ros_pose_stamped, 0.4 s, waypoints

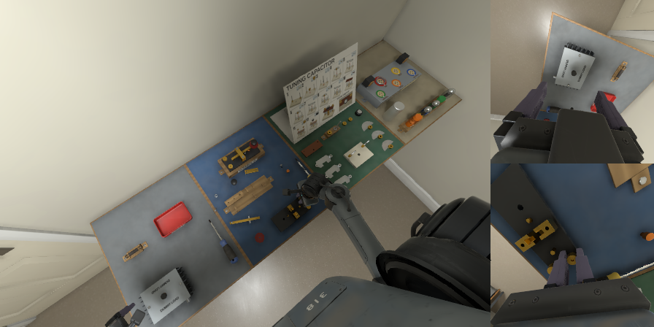R 223 -345 32, 0 0 -100, 93 -38 0, 18. L 221 325 219, 11 -9 -99, 99 14 10, 94. Base. Head -36 69. Camera 205 -33 956, 29 -22 -93, -59 -81 0
right_pose: {position: {x: 0.2231, y: -0.3453, z: 0.0317}, orientation: {x: -0.830, y: -0.558, z: 0.001, w: 0.001}}
right_gripper: {position: 0.0181}
left_pose: {position: {x: 0.2206, y: 0.3251, z: 0.2191}, orientation: {x: 0.657, y: 0.750, z: 0.004, w: 0.072}}
left_gripper: {position: 0.0940}
base: {forward: 0.0000, left: 0.0000, turn_left: 0.000}
head: {pan: -0.635, tilt: 1.198}

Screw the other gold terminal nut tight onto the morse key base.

right_pose: {position: {x: 0.2239, y: -0.3459, z: 0.0317}, orientation: {x: -0.832, y: -0.555, z: 0.001, w: 0.001}}
right_gripper: {position: 0.0331}
left_pose: {position: {x: 0.2211, y: 0.3247, z: 0.2190}, orientation: {x: 0.657, y: 0.750, z: 0.004, w: 0.072}}
base: {forward: 0.0001, left: 0.0001, turn_left: 0.000}
head: {pan: -0.633, tilt: 1.198}
